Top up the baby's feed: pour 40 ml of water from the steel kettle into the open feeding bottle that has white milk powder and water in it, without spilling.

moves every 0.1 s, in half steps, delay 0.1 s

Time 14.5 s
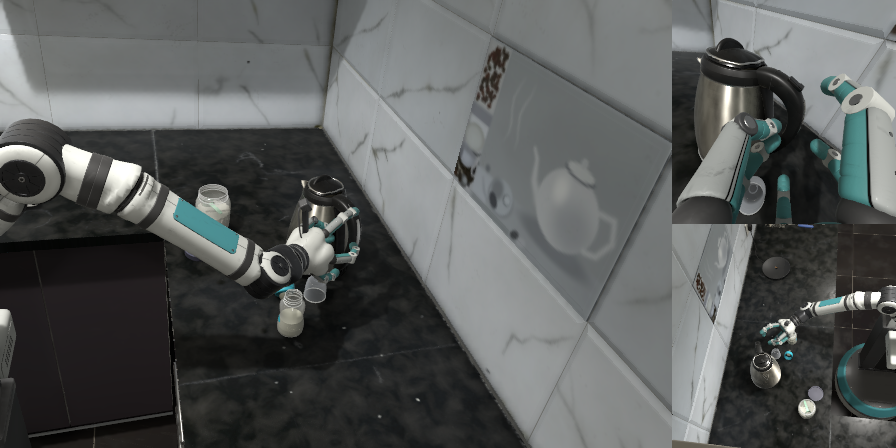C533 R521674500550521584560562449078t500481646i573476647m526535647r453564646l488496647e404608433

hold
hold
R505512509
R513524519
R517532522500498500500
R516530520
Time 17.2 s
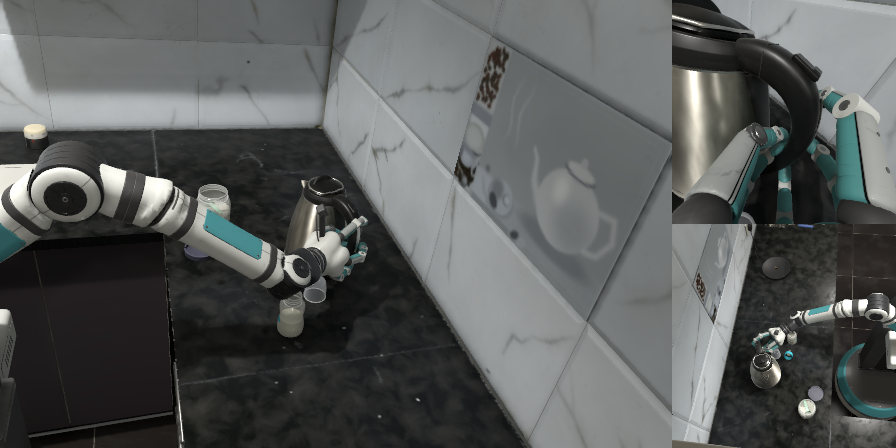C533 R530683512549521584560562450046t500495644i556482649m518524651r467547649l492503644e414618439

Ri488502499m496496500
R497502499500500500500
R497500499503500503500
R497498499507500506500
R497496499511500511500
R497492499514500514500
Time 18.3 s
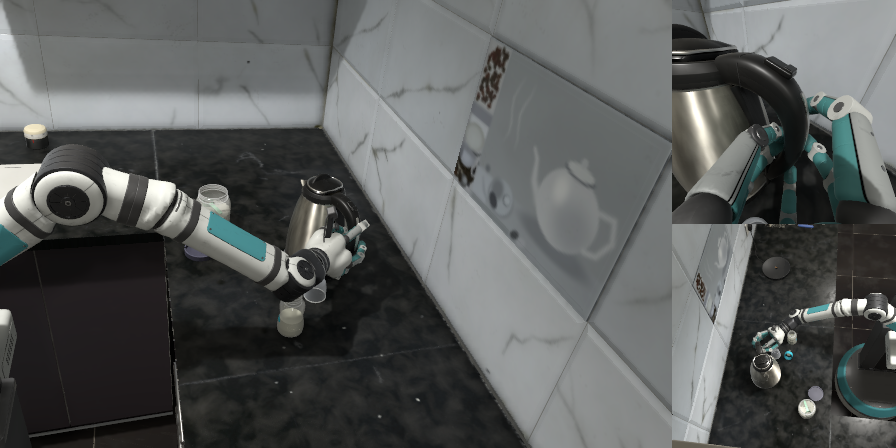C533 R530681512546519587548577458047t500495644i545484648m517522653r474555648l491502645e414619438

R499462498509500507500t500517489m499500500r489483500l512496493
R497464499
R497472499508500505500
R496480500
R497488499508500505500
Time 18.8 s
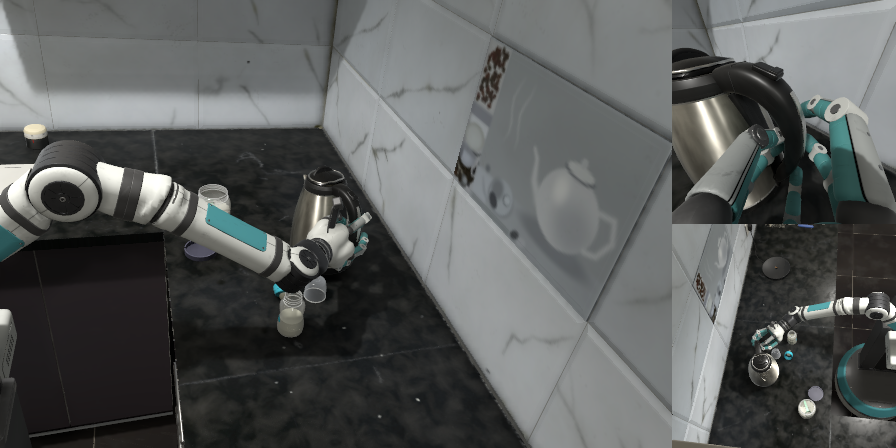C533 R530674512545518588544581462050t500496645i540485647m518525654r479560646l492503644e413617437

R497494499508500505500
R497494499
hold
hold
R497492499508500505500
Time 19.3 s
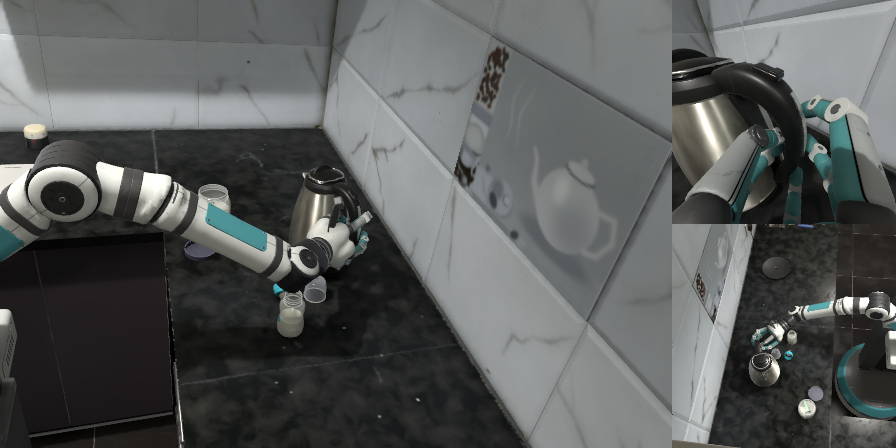C533 R530674512545517588543582463050t500496645i540485647m518525654r479560646l492504644e413617437

R497490499
hold
hold
R497494499
hold
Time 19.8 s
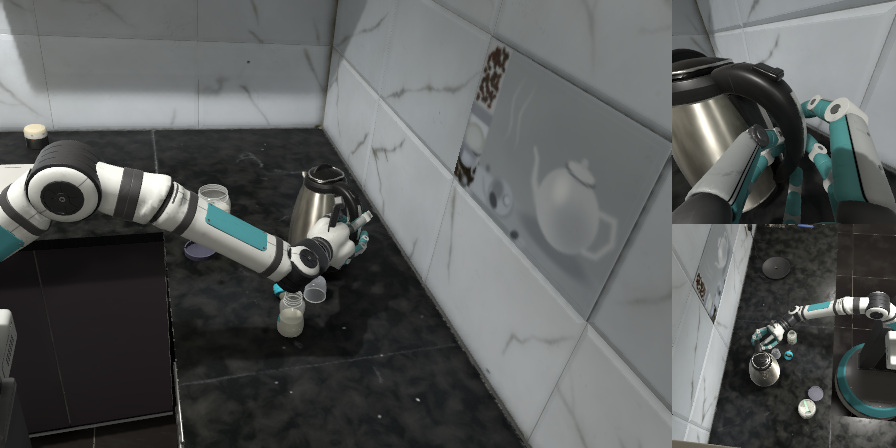C533 R530673512544516588543583463050t500496645i540485647m518525654r479560646l492504644e413617437

R497486499
R496474500508502504500
R494458496507506502500
R491446493505510502500
R485436484503514501500
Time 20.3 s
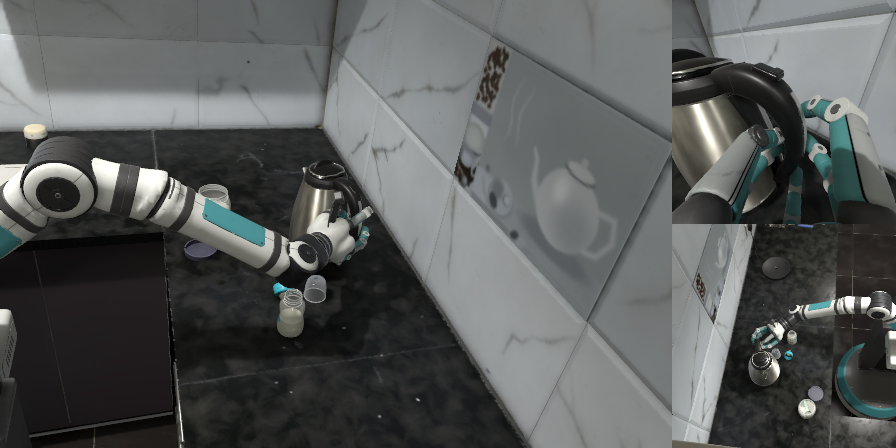C533 R530669512546516587543582463050t500496645i540485647m518525654r479560646l492504644e411615437

R476432470497518497500
R468436461490522495500
R465442458487522494500
R464448460487522494500
R467452463485522495500
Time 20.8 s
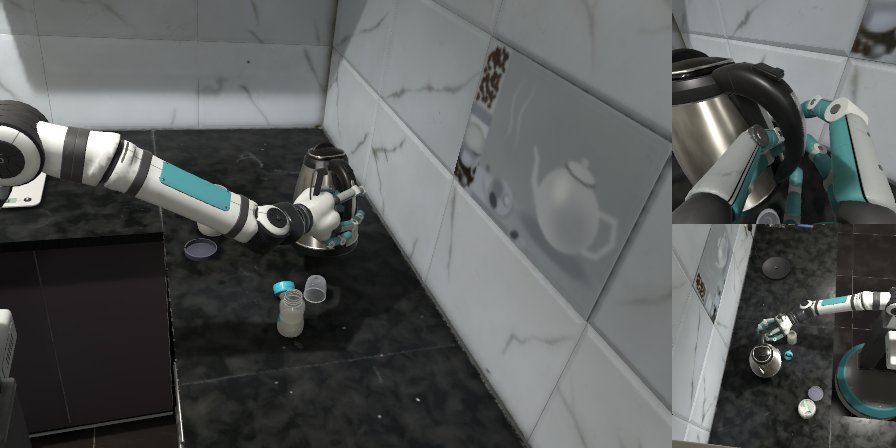C533 R524654503562521575540575447050t500496645i540485647m518525654r478560646l492504644e394601434

R466454466485520495500i497500499m498497499l507496497
R466456466485520495500i494501499m497496499
R468456465485520495500i493501498m496495498
R468458467485520495500i492501498m496494498
R469460469483520496500i491500498r489479501
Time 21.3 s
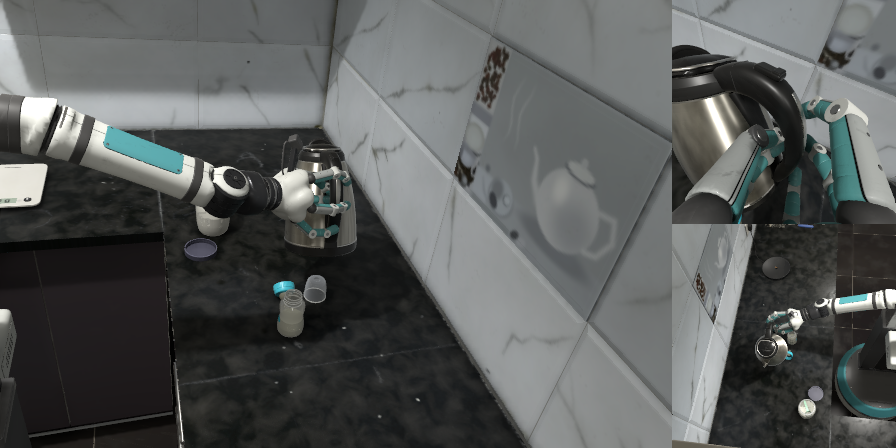C533 R516643493577529556532559426049t500496645i539486647m517524654r477560646l492504644e374592431

R469462469483520496500i490500498
R470464466482520496500
R472462466482520496500
R472462466482518496500e462494491
R472462466480518499500
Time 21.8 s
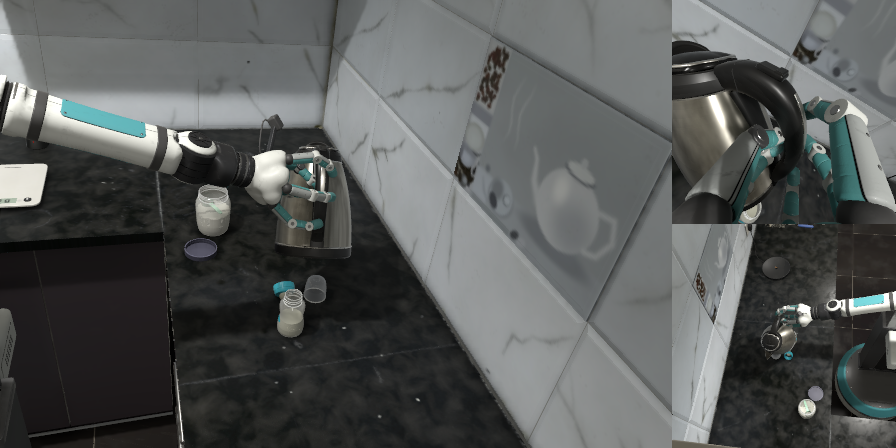C533 R509635483588534533518540410048t500496645i539487647m516523653r475559646l491504644e361588428

R467460459475520501500
R464452454474520499500
R472472453477516500500
R477480449477516502500
R477486438480516503500
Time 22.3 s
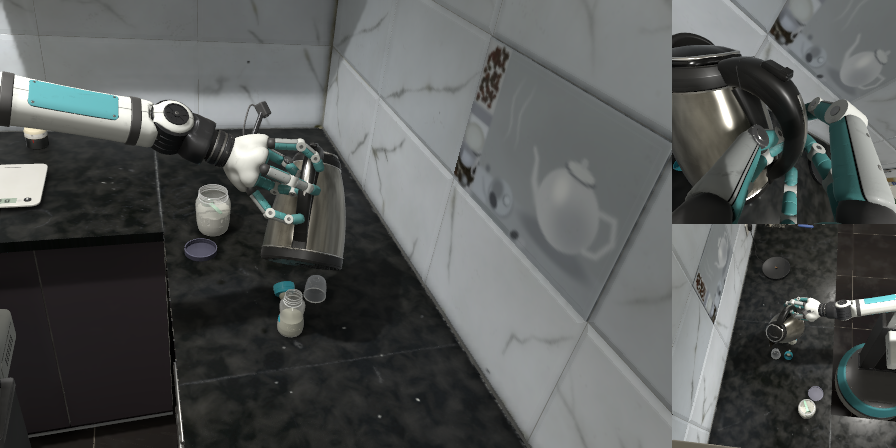C533 R502628471592539510503517402047t500496645i539488647m516523653r472556647l491503645e352588425

R476498426482514503500
R477508417484510504500i490497498r497484500l513495494
R479518416486508503500l514495493
R481526420486506503500r498485500
R480534424485502506500l511497495
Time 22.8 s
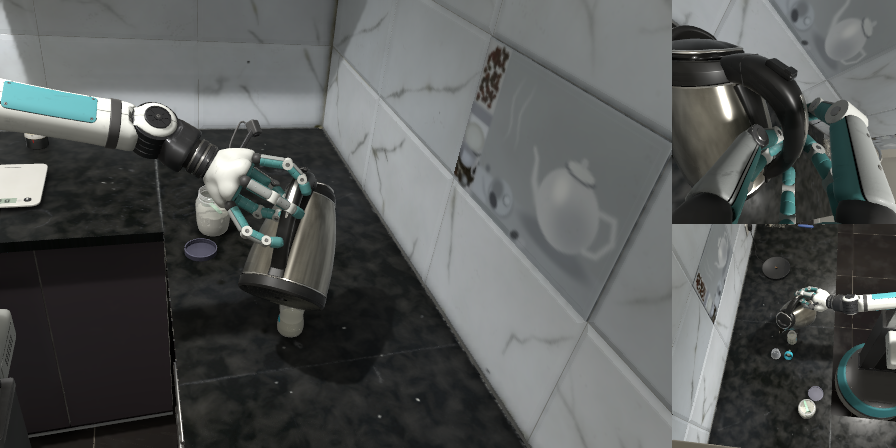C533 R497630450590543492491498400047t500495645i540489647m516522653r469554647l491501645e345588422

R481538432487500505500i489496498r499487500l509498496
R485540444487500505500
R489536459489500504500
R491536476491500504500
R493530488493498503500
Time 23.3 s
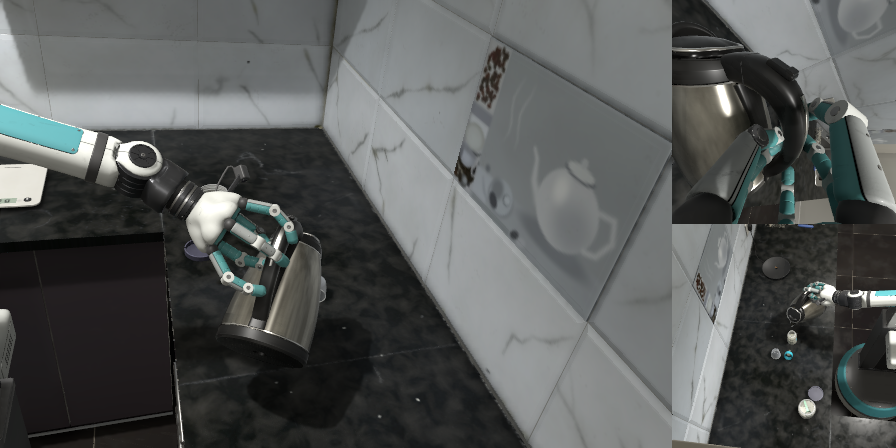C533 R493642433588546485491484402046t500495646i540489647m516522653r469553648l490501646e341588422

R494522496495498504500
R496510500
R496502501498500501500
hold
hold
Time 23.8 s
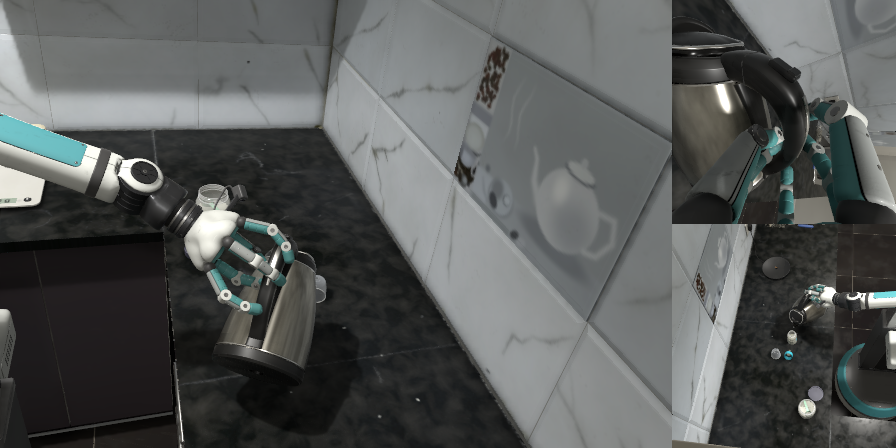C533 R492648431587548484493480402046t500495646i539489647m516522653r468551648l490501646e343588422

R496492501499500498500
R496494501497500497500
R496494501497500497500
R496494501499500496500
Rt500515489l511498494
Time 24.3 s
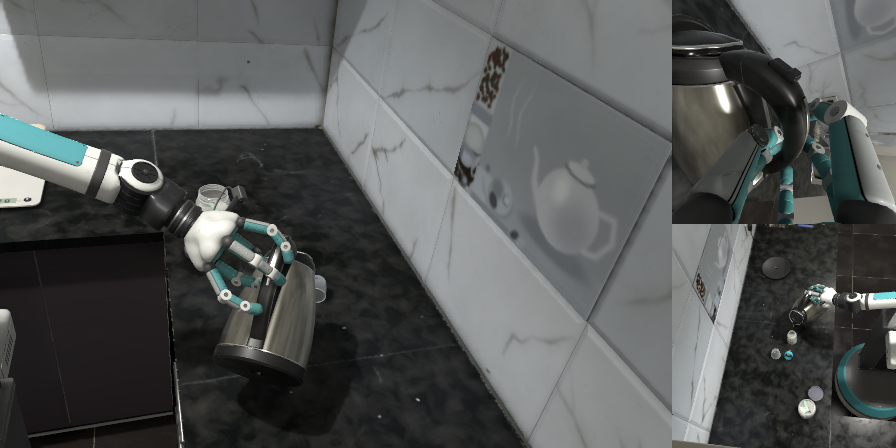C533 R492648431587546483493478403046t500495646i539488647m516522653r468551648l490501646e343588422

R496492501499500498500
Rl512498494
Rt500514489l514496492
R497492503497500499500
R499490509494500500500l514495493
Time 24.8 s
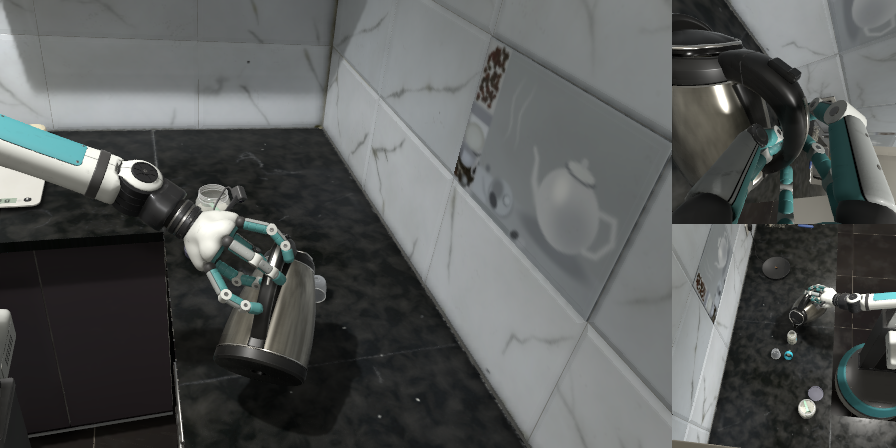C533 R492648431588545483493477403046t500494646i539488647m516522653r468550648l491500646e343588422

R503490518488500502500t500514490m497496499r500492500l512499494
R505490526482500503500l510500495
R504490528480500503500
R504490528480500503500
R503492525482500503500l512500493
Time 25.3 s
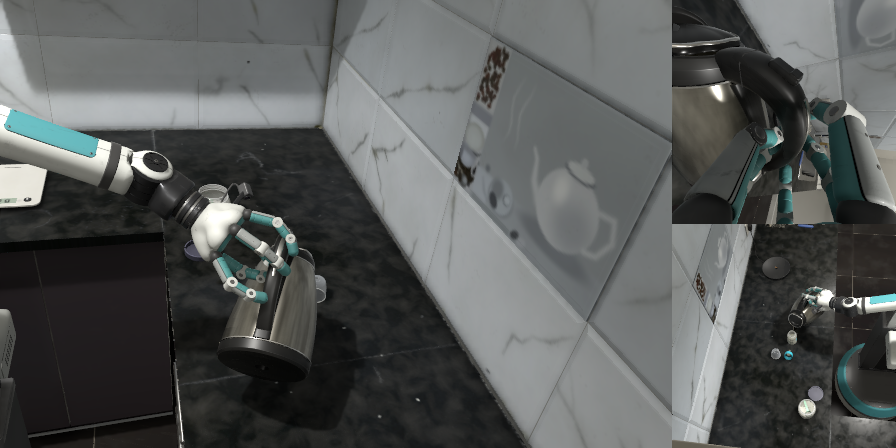C533 R494647436586545477493465407044t500494645i538488647m515521653r467548648l490500646e347588423

R501492521484500502500t500513490i494498498m497495498r502495499
R499494515485500501500i498501499r502496499l513499493
R497494510490500502500i495501499r502497500l512498494
R498494505
R497494503497500499500t500512491
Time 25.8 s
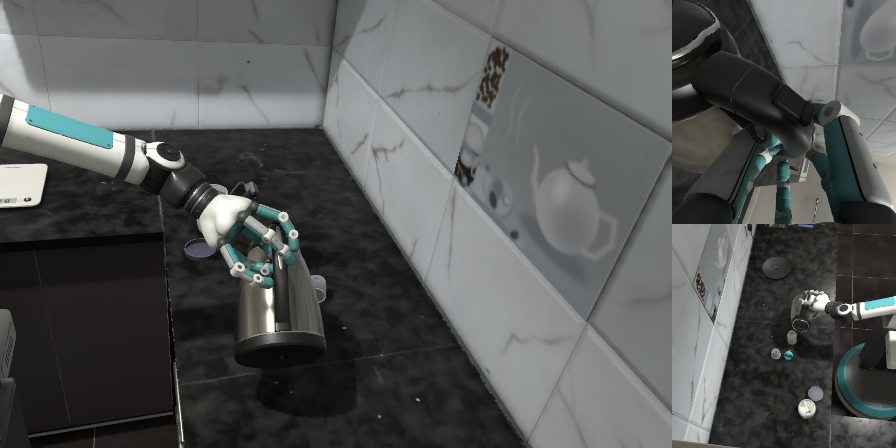C533 R495647441585544471495452412039t500495643i530486645m516521653r469540647l490501646e352588424

hold
hold
hold
R504492499497500499500t500512490
R512490498496500500500
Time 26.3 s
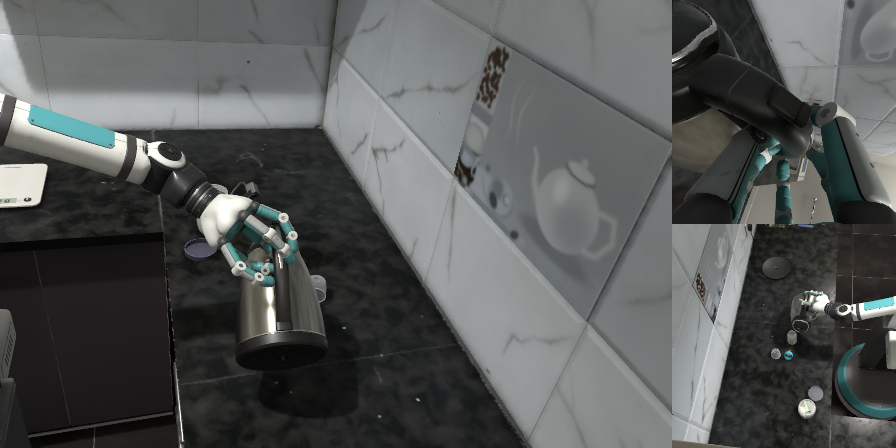C533 R495647441585544470494451413038t500495644i526486645m516521653r470539648l490501646e352588424

R518488497493500498500
R522488496492500496500
R525488497492500496500t500512490
R526488497492500496500
R526488497492500496500
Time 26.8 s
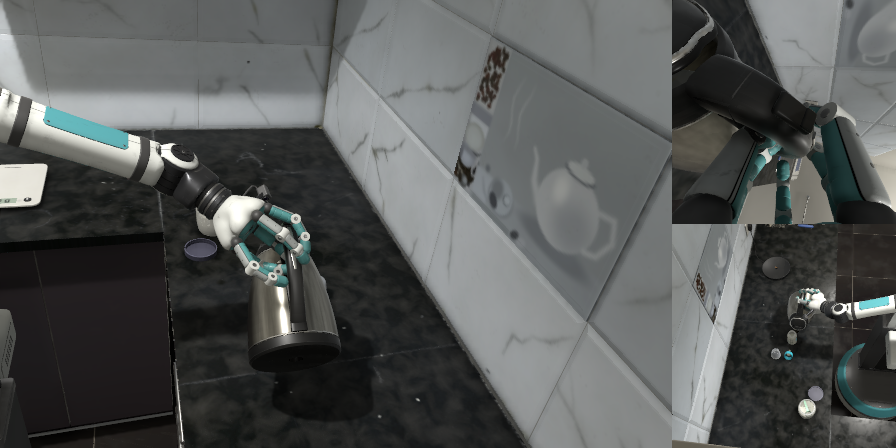C533 R502646440585541468494446416038t500495643i526486645m516521653r470539648l490500646e357589426

R522488496493500498500
R518488497493500498500t500512490
R512490498495500498500
R504492500l512500494
R498492501
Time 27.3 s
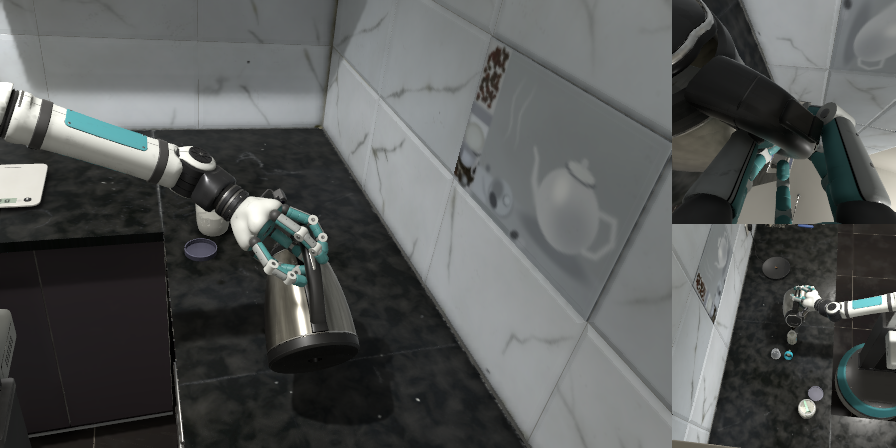C533 R509645439586538465493442419038t500495642i526486645m516521653r470539648l490500646e363589428

hold
hold
hold
R498494501496500500500
R499496503493500498500
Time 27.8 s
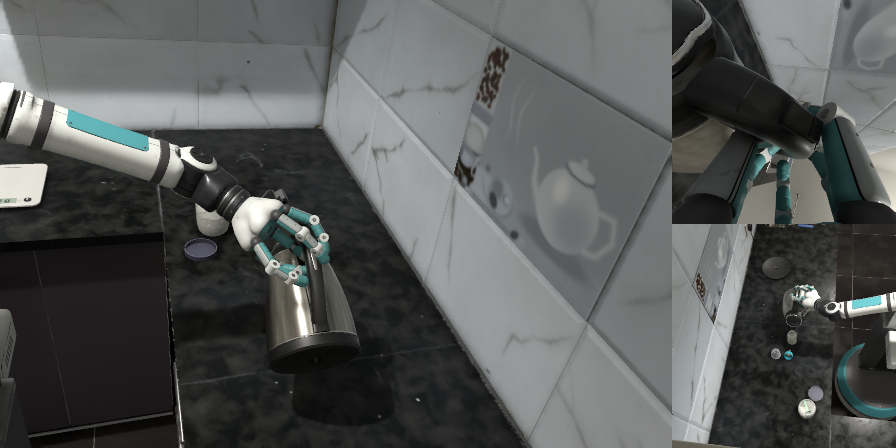C533 R509645439586538465493442419038t500495642i526486645m516521653r470539648l490500646e363589428

R499496503492500496500
R499496503492500496500
R499498503492500496500
R501498502492500496500
R501496502492500496500
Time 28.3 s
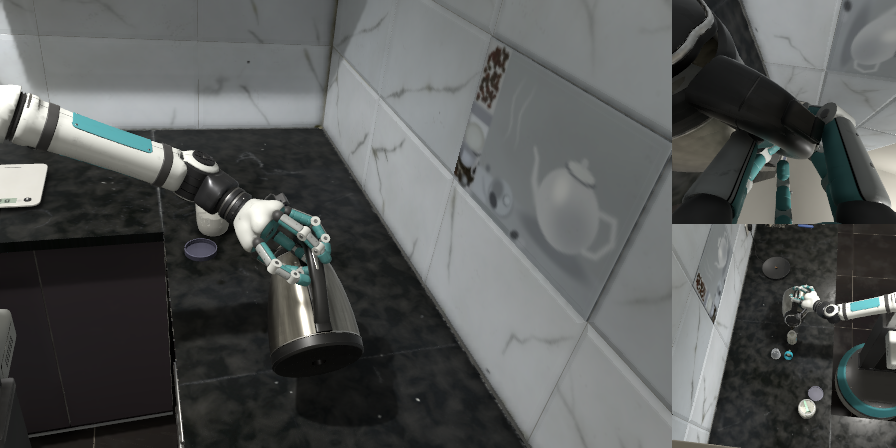C533 R510645439587534463492437423038t500495642i526486645m516521653r470539648l490499646e365590429

R499496503492500496500t500512490
hold
hold
hold
R496492506497500499500t500512489
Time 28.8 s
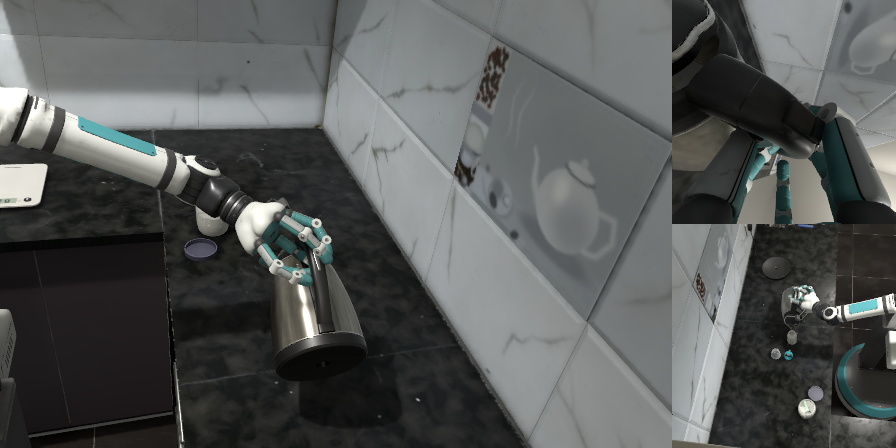C533 R510646440587531462491434426038t500494642i526486645m516520653r470539648l490499646e367590430

R495492510495500498500
R494494513492500496500
R493494515490500497500
R495494515490500497500
R495494510t500512489
